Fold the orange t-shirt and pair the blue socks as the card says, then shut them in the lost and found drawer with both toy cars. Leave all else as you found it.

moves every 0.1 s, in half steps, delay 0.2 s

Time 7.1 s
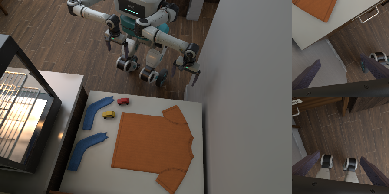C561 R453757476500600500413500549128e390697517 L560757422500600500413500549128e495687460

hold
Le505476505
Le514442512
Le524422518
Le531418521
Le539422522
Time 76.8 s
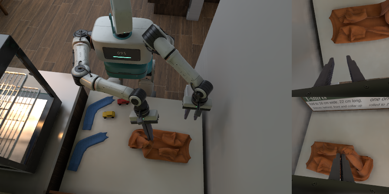C561 R508744322524588459405529508003e424692382 L559742350500600495400500509040e508648401

L468494488e497492512
L481496494e500494508
L492498498
L498500500
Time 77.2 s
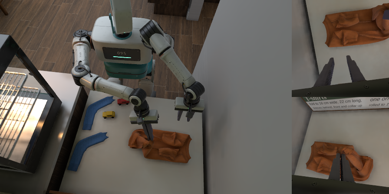C561 R508744322524588459405529508003e424692382 L550740347500600495400500509040e506646405

hold
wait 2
Le521486509
Le534478514
hold
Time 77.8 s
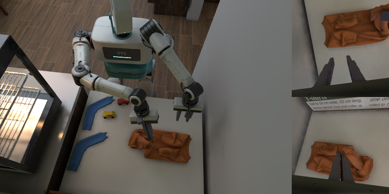C561 R508744322524588459405529508003e424692382 L549740347500600495400500509040e506646406

hold
hold
R498500500 B500500501
R494500499 L502500500 B500500504
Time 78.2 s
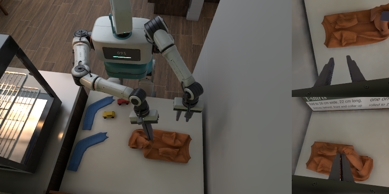C561 R508744322524588459405529508003e424692382 L549740347500600495400500509040e510643407

R492500498500502500500 L507500504 B500500507
R490500498 L511500507500498500500 B500500511
R486500497500504500500 L512500509 B500500515
R483500496500504500500 L512500509500496500500 B500500517
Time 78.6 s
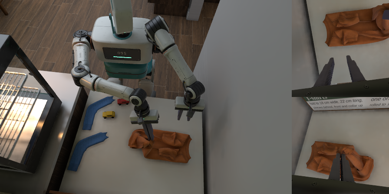C561 R509744322524588460405529507003e425692381 L553740349500600495400500507040e511643408

R477500494500504500500 L512500509 B500500519
R471498492500506500500 L509500507500498500500 B500500521
R467498490500506500500 L507500506 B500500521
R466500489500506500500 B500500521
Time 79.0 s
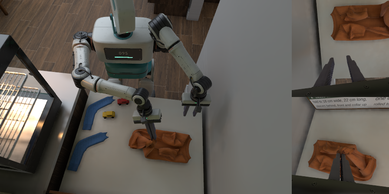C561 R512744323525588460405529506003e426691378 L561740356500600495400500499040e516643411

R463500490500508500500 B500500520
R463500489500508500500 L499500497 B500500518
R464500489500506500500 L497500497 B500500516
R468500490500506500500 L494500493 B500500513
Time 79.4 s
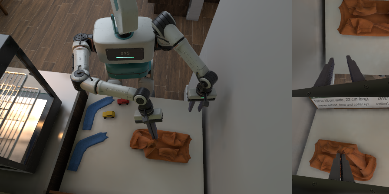C561 R513744324525588460405529505003e425691375 L568740362500600495400500493040e518642414

R471500493500506500500 L490500492500502500500 B500500509
R474500494500506500500 L489500491500504500500 B500500505
R481500494 L489500489e502498501
R484500496500502500500 L491500490500502500500e502500501
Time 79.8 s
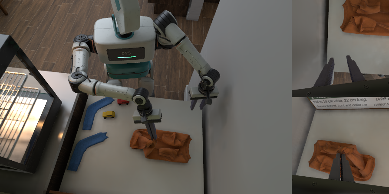C561 R511744323525588460405530506003e423690372 L570740364500600495400500491040e520643415

R490500498500502500500 L492500492500502500500
R494500498
R498500499 L499500497
L499500497
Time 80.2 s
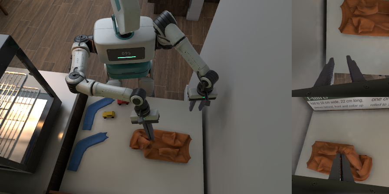C561 R508744322524588459405529508003e420690371 L568740362501600495400500493040e519643415

R500500500
hold
hold
R510500498499500497500
R522500494
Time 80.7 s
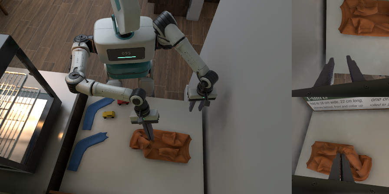C561 R508744322524588459405529508003e420690371 L568740362500600495400500493040e519643415

R534502491498500495500
R541504489497498492500
R544508488495498491500
R542508487497500492500
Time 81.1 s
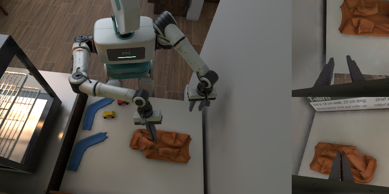C561 R515745320527587458406533507003e425692372 L568740362501600495400500493040e519643415

R541510489498500490500
R540510488498498490500
R537512489497498492500
R537514489497500492500
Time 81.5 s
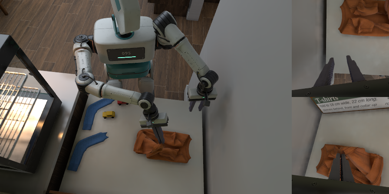C561 R524747318533584457408539506003e431695373 L568740362501600495400500493040e519643415

R534514491495500491500
R532516492495500491500
R532518492497498492500
R532522492497498492500
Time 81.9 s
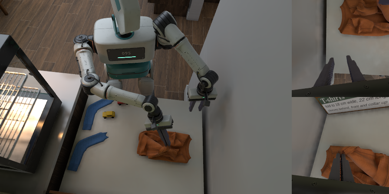C561 R531750316537581455410544505003e435697373 L568740362501600495400500493040e519643415

R529526493496500494500
R527528492496500494500
R527530492497498492500
R526534494497498492500
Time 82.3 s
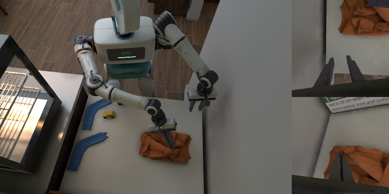C561 R537755314541578453412548503003e440701375 L568740362501600495400500493040e519643415

R525536493495500491500
R524536495496500494500
R517530496498498495500
R512520498498498495500
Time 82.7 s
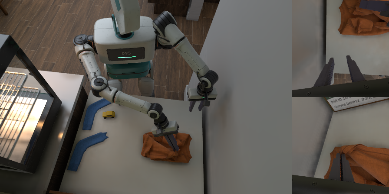C561 R543762313546575452415553501003e443707376 L568740362501600495400500493040e519643415

R505510498
R503502499
hold
hold
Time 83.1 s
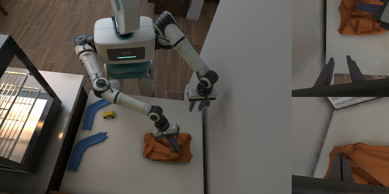C561 R545766312548573451416555500003e445710377 L568740362501600495400500493040e519643415

hold
R501504498497500497500
R503510497495500496500
R505514498494500493500
R507512499494500493500
